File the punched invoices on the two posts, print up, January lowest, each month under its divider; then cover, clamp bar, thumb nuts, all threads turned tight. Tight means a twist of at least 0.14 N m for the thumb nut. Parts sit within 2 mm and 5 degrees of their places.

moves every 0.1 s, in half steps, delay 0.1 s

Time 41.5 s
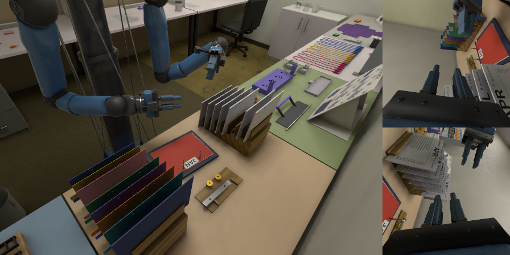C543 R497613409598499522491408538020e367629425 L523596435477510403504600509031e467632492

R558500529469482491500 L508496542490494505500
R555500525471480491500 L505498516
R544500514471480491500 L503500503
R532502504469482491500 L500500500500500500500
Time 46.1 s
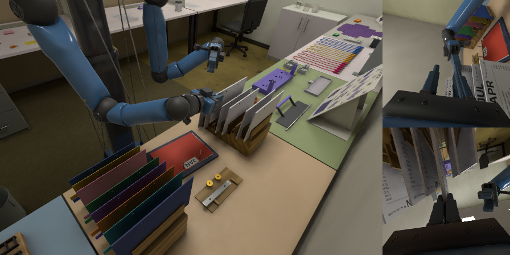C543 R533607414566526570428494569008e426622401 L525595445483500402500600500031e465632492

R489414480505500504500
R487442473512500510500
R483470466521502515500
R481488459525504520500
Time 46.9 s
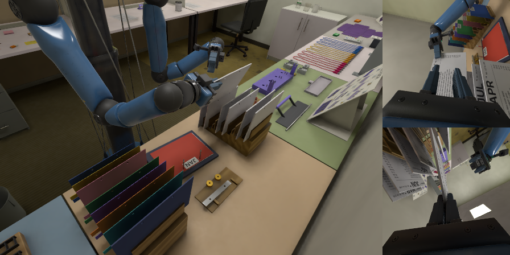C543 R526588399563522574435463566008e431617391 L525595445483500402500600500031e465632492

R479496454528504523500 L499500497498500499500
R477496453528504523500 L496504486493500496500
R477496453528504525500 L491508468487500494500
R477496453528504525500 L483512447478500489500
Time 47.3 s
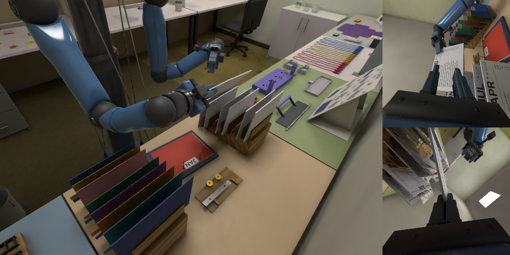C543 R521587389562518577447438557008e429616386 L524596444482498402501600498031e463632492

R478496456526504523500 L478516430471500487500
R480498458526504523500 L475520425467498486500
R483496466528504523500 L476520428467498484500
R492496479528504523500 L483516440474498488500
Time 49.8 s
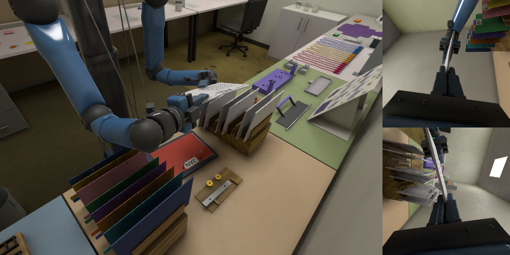C543 R515586376561509579479406527008e427615380 L514597405480468408518592464008e457631496

R500500500500500500518
hold
hold
hold
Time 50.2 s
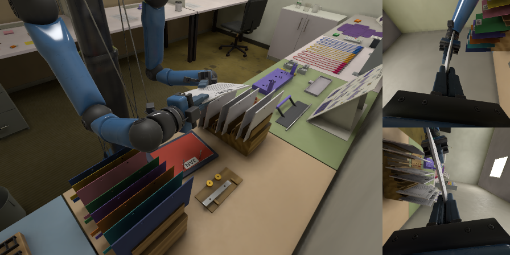C543 R515586376561509579479406527015e427615380 L514597405480468407518592464008e457631497

hold
hold
R498498499
R492496487
R484492470
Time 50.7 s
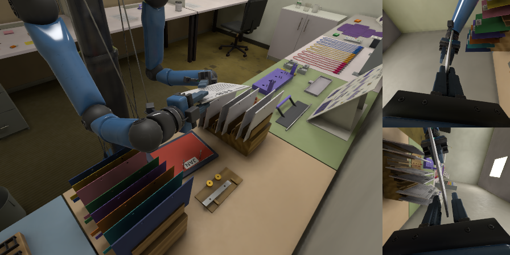C543 R515586376561509579479406527026e427615380 L514597405480468407518592464008e457631496

R476486451 L497498501
R468484440 L494500505
R476488455 L486508512505500504500
R491494481 L475518521513500506500
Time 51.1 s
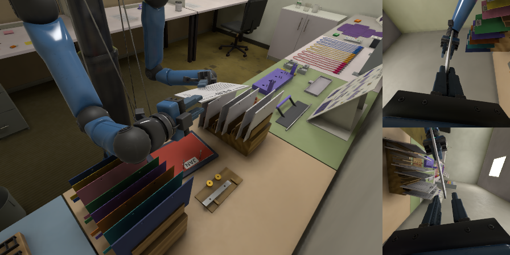C543 R510583364561509579479406527026e426612374 L513597406480468407517592465008e456631497

L462524522520498510500
R499500502 L452524514527498515500
R497506501498504506500 L443520487531498516500
R497514501496508511500 L437520460531498516500
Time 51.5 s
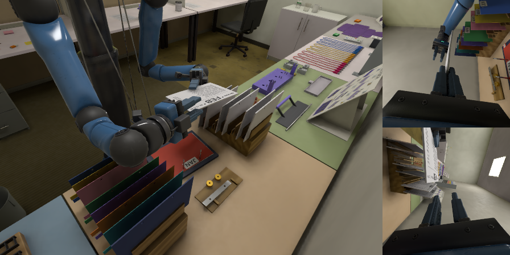C543 R509583364561509579480406527026e426611372 L504603409484484403508598482008e446629502

R497524501494512519500 L436534449526500512500
R497532501494514525500 L440554450519500508500
R497534501493516529500 L449574461509500505500
R497534503491516529500 L461588477503500503500
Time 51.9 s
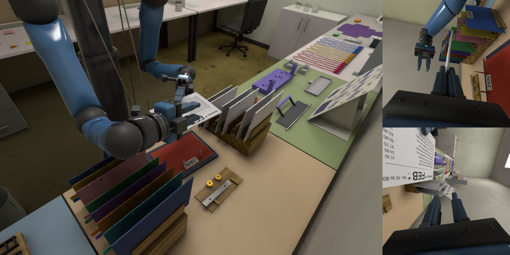C543 R508589364566523572498405532026e424613374 L491612398485499401500600499008e445627512

R495534503491516529500 L475596492
R495536503491516531500 L485598502
R495536503491518531500 L492582506
R494536500493518529500 L494560506
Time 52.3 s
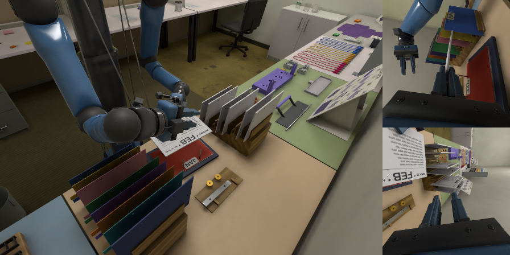C543 R508597364567543561524410537026e423615377 L486633397485500401499600500008e445626517

R494534500493516529500 L497532503
R493530502492514527500
R495520503495510517500 L500500500
R497510501497506510500
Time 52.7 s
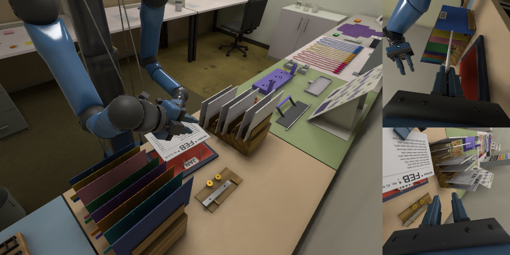C543 R506604364563559550546419538026e424617380 L485639397485500401499600500008e445626517

R500504500
hold
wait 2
L504500495
L510500488
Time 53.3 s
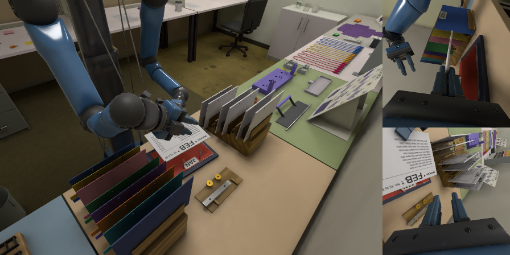C543 R506605364562561549548421538026e424617381 L485639397485500401499600500008e445626517

L517502478499500497500
L523506472
L517504478
L507504490
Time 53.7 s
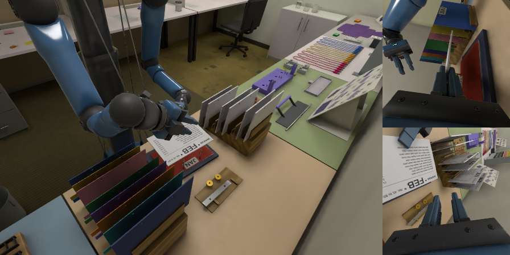C543 R506605364562561549548421538026e424617381 L489640392485500401500600500008e449628512

L503508497
L500514500
L499520502502500501500
L500522500504500501500
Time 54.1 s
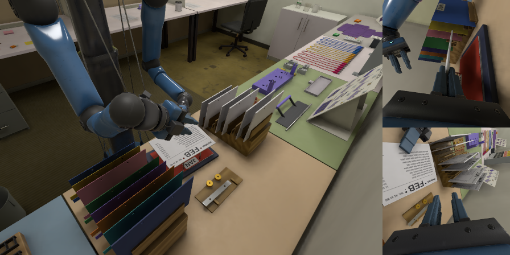C543 R506605364562561549548421538026e424617381 L490642391485500401500600500008e450628511

L501522498507500504500
L500520500508500507500
L500516500508500507500
L500514500508500507500
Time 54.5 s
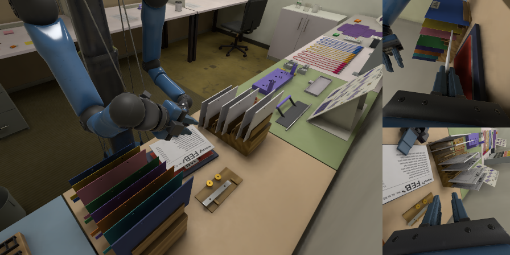C543 R506605364562561549548421538026e424617381 L490647391485504401497600504008e450628511

L500508500
L500504500503500503526
hold
L500498500
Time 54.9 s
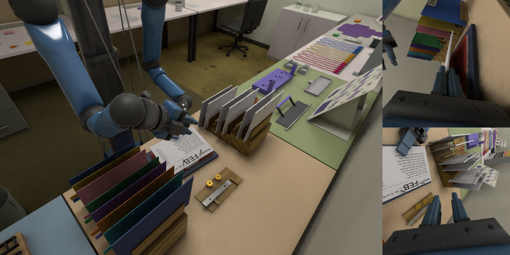C543 R506605364562561549548421538026e424617381 L490649391485508401493599509008e450629510

hold
hold
hold
hold
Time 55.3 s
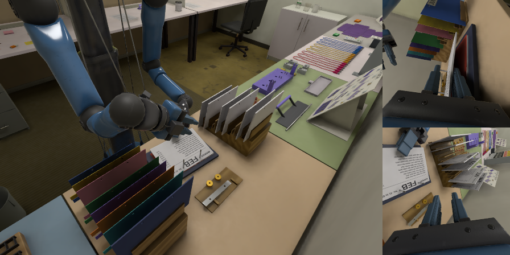C543 R506605364562561549548421538026e424617381 L490649391485508401493599509034e450629510

hold
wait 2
R492498500501500498506 L502498515
R480498498502504494500 L504496533
R456494495505508489500 L505494550500502500500
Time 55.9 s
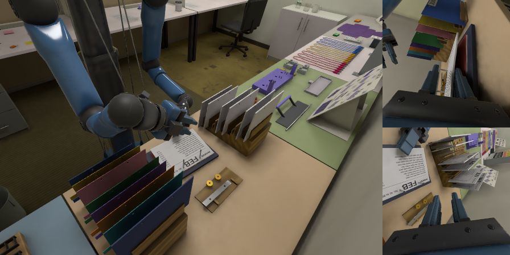C543 R505605364563560548548420537026e423617381 L491649393485508401493599509034e450628511

R431490493509512484500 L506492554
R417488491510514480500 L503482537499504496500
R413488490509514478500 L498468512496504492486
R414488488509516478500 L490442493494508486500
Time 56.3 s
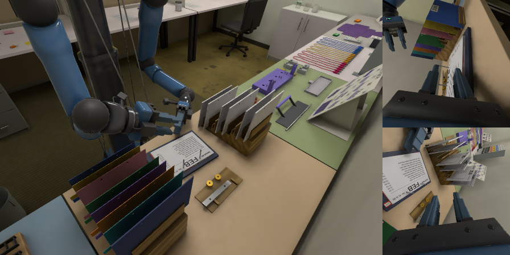C543 R490603362575548545540413528032e412623385 L492646402483508402495599509034e443627512

R418488487511516478500 L481420480490512478500
R420488488510514480500 L472410468489512474500
R422490488510512480500 L464408460489514474500
R424490489508512480500 L461410457487514473500
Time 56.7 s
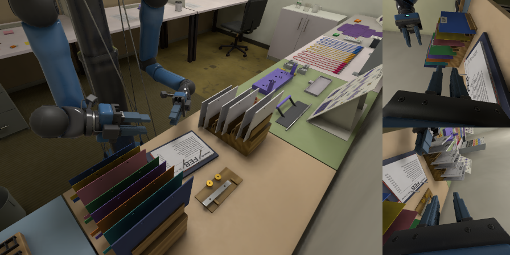C543 R471600359586532539528405517032e398629395 L487628397476505403512599502020e445627512

R424490489508514480500 L461412457487514475500
R422488488510514482500 L461412457489514476500
R420488488510514480500 L462416453489514474500
R416490487508514480500 L470434441488514471500
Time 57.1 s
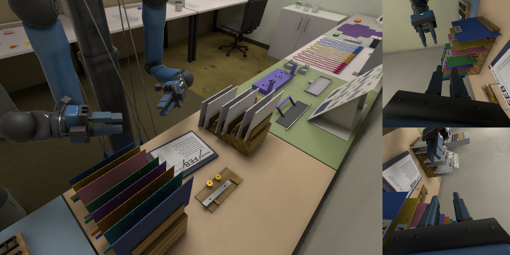C543 R451597356595514529512401506032e389631407 L477607386465503406534593490020e457630505

R419490485508514480500 L480458429486514471500
R437492489509510484500 L487480421488514471500
R456494493505506489500 L491494415488514471500
R478496495502504494500 L496500419488516471500
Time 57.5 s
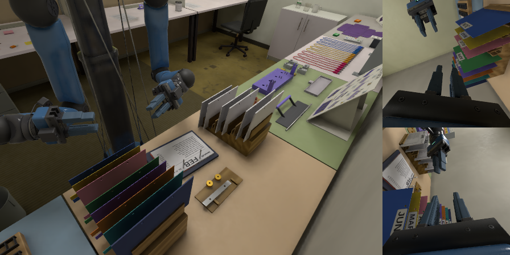C543 R438595354598501522501400501032e388632412 L474601371457503410550584478020e465632491

R494500498 L502502425489516469500
L515502440487514469500
R500500500 L527500452486514471500
L535502461488514471500
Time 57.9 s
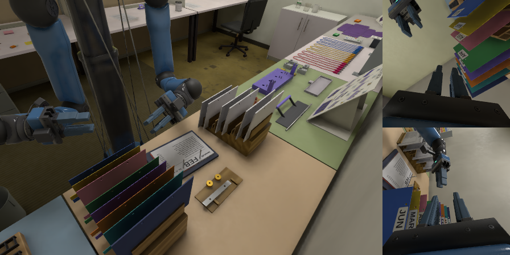C543 R436595354598500521500400500032e388632412 L477601354446506416566565462020e476628470

L537502463489514469500
L538502464489514469500
L538502464489514469500
L539502462489514469500
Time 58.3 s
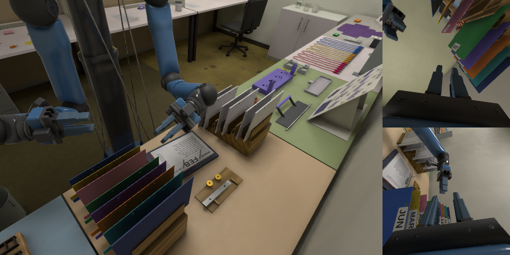C543 R436595354598500521500400500032e388632412 L484602347440511421573547450020e482624460

L539504462489514469500
L538510464488514471500
L538516464488514471500
L536522465489514469500
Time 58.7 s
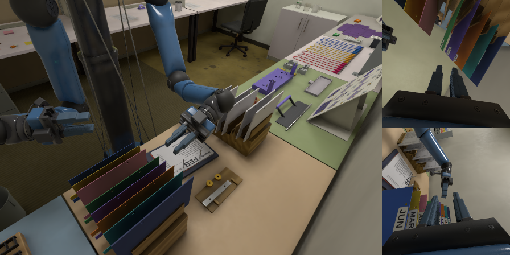C543 R436595354598500521500400500032e388632412 L493604339434518427575525439020e491616449

L533522468490512472500
L524516478491508481500
L514508490495504488500
L505502497498502493500
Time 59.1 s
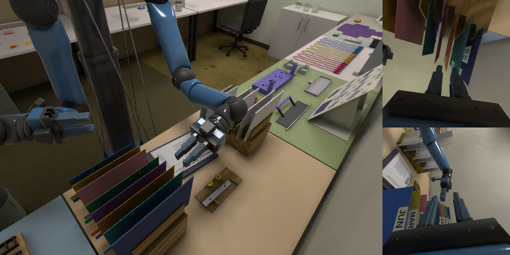C543 R436595353598500521500400500032e388632412 L499608333432525431572506431020e498608440

hold
hold
hold
L492502491
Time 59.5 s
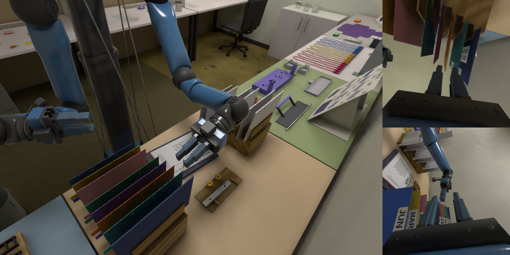C543 R436595354598500521500400500032e388632412 L499608333432526431572505431020e498607440

L481506481
L465514466
L454518454
L460514460
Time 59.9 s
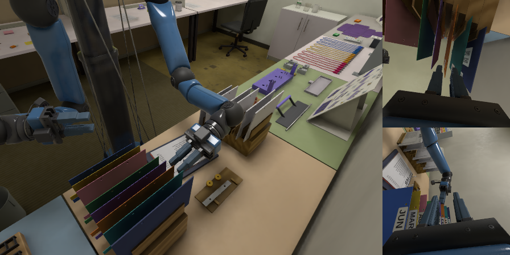C543 R436595354598500521500400500032e388632412 L494610327432526431572505431020e496606437

L476508476
L488504490
hold
hold
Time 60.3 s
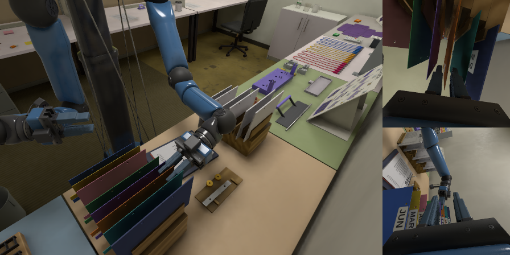C543 R436595353598500521500400500032e388632412 L489612322432526431572505431020e494604434

L501500503502500501480
hold
L500498500500500500500
hold
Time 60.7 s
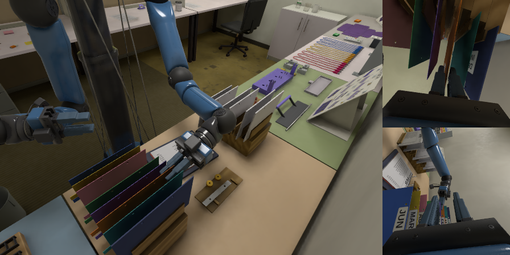C543 R436595354598500521500400500032e388632412 L489612322432526432572506431006e494604434

hold
hold
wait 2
L502490501
L504474501
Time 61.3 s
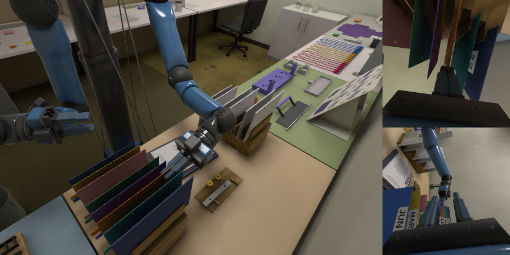C543 R436595354598500521500400500032e388632412 L489612322432526432572506431004e494604434

L509446505
L514420509
L516404509
L516398509
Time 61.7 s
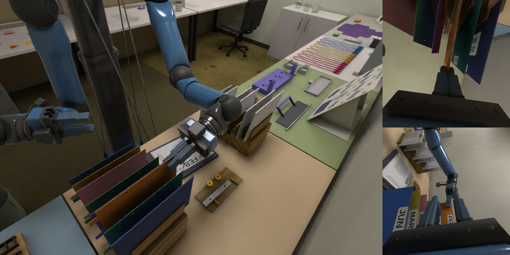C543 R436595354598500521500400500032e388632412 L491598323432526432572506431004e495603433

L514404510499500502500
L515414513503500505500
L515442526510500514500
L513472538517498520500
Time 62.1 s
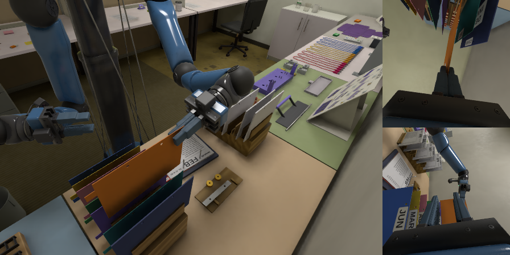C543 R436595354598500521500400500032e388632412 L495578326432526432572509431004e499597430

L512490548519496525500
L514496555523496528500
L514498557525498529500
L513500554523498528500
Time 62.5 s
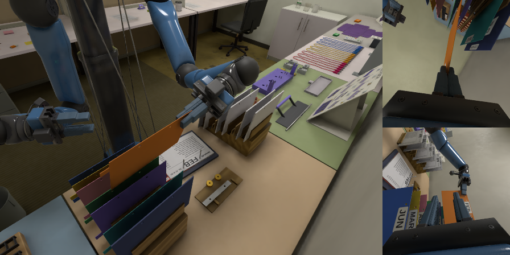C543 R436595354598500521500400500032e388632412 L498576337429523434570534437004e502601434

L513504552523496528500
R504500501 L514508555523496528500
R519502508495500494500 L514512555523498528500
R537504516492500487500 L514516555525498529500
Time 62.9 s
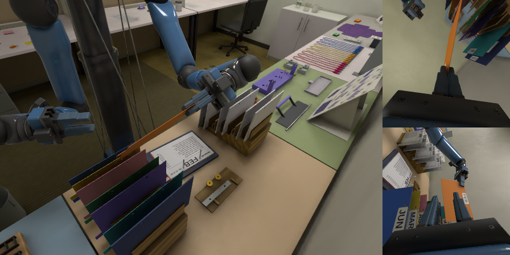C543 R437595354598499521499400501032e388632412 L501577349426519435562559447004e503606441

R560508523488500479500 L514518555525496529500
R579510529481502473500 L514520555523496528500
R580510531479502473500 L514520548523496528500
R573508529482502476500 L510518541523498528500
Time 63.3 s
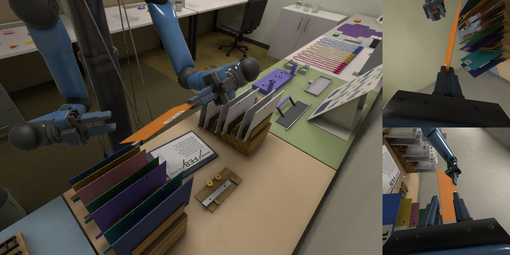C543 R452597359597485521483402512032e388632421 L504582361425514436548579462004e502612450

R548506519488502484500 L505518525523498528500
R522504509494502492500 L501518509521496525500
R508502502 L499510502515498519500
L500506500509500511500
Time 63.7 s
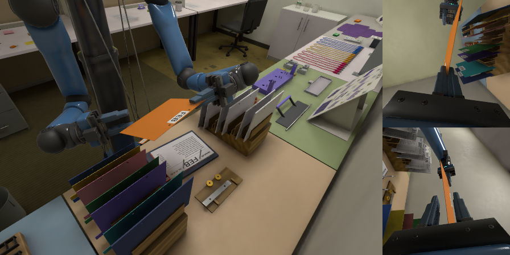C543 R461599363595477522473406520032e386631426 L505585366424510436531592477004e501615455

hold
R500498500
L500498500500498500500
hold
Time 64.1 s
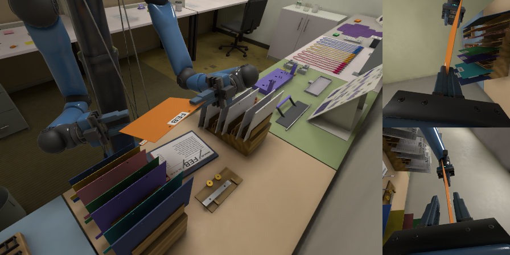C543 R461599363595477522473406520032e386631426 L506586366423509436528594480004e501616455

L497500501500500500500
R502500501
R511496504
R525492506499500497500
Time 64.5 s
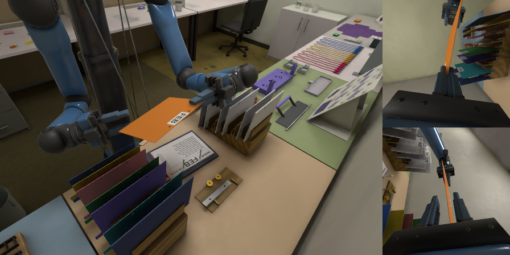C543 R461599363595477522473406520032e386631426 L505586366424509436528594480004e500616455

R549488511
R565484514
R555486513
R533492508502500501500
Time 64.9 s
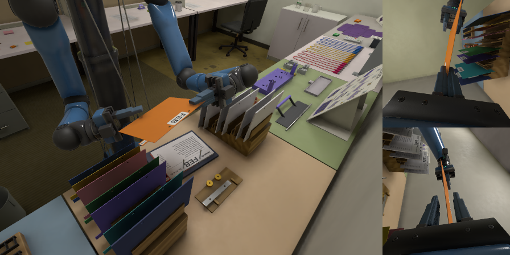C543 R472596365595476522471406520032e385631423 L505586366424509436528594480004e500616455

R513496504
R504498501 L500498500
hold
R500498500500500500468
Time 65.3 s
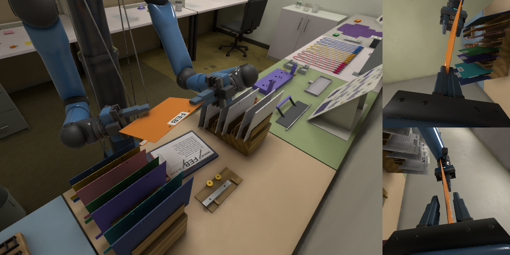C543 R475595366595476522472406519032e385631422 L505586366424509436528594480004e500616455

hold
hold
hold
hold
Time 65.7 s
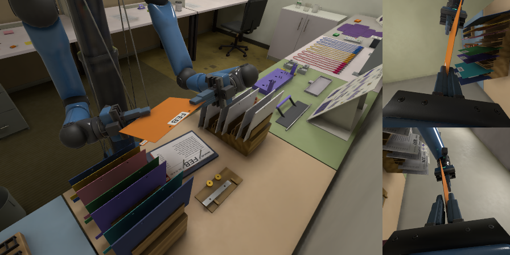C543 R476595366595476522472406519006e385631422 L505586366424509436528594480004e501616455

hold
L500500500500500500521
hold
hold
hold
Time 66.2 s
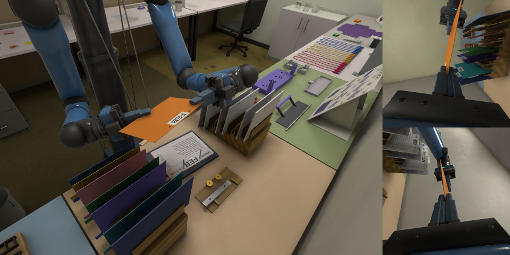C543 R476595366595476522472406519004e385631422 L505586366424509436528594480011e501616455

hold
hold
L501498503
L512496508
L529492515
